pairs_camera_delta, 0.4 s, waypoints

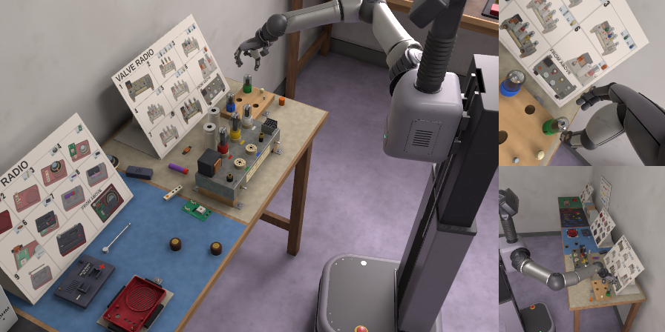R -5 -340 1963, -1 71 70, -88 -33 33, 46, tips 12 10 104, 20 68 105, 6 68 105, -8 34 56. Base. Camera 1289, 1 -71 -71

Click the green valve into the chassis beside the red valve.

position x=+0 y=+5 z=+24 rotation rx=+0.2 ry=+0.1 rz=+0.4 grip=-1 thumb thumb_x=+0 thumb_y=+0 thumb_z=+0 index index_x=+0 index_y=+0 index_z=+0 middle middle_x=+0 middle_y=+0 middle_z=+0 ring ring_x=+0 ring_y=+0 ring_z=+0 | base forward=+0 left=+0 turn_left=+0.0
